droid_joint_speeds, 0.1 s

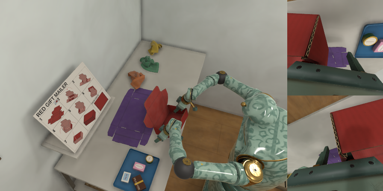R joints 97 33 -83 104 97 -105 104, 585 -123 112, 38 0 -92, 1 100 0, 40. L joints 120 33 -114 104 98 -72 83, 593 134 105, 39 -6 -92, 20 98 2, 79. Torso joints 215. Base. Camera 347 818 1296, 32 -59 -74, -88 -47 0

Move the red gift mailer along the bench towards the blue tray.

[0.00, -0.30, -0.08, -0.01, -0.15, 0.00, 0.31, 0.72, 0.06, -0.39, -0.03, -0.02, -0.04, -0.11, 0.77, 0.31, 0.000, 0.000, 0.000, 0.00]
